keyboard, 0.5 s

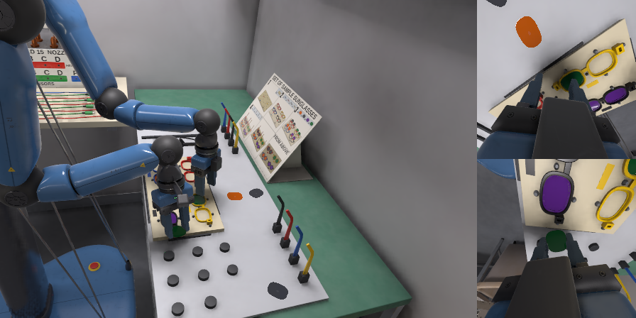R -81 645 620, 16 97 -17, 79 -2 61, 38. L -21 644 812, 6 100 -3, -47 0 -88, 54. Base. Camera 1503, 7 54 84, 99 -13 0

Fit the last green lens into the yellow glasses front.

R> d53 f5 w80 i9 e17 j6 x10 L> d78 f1 w43 k1 q29 l3
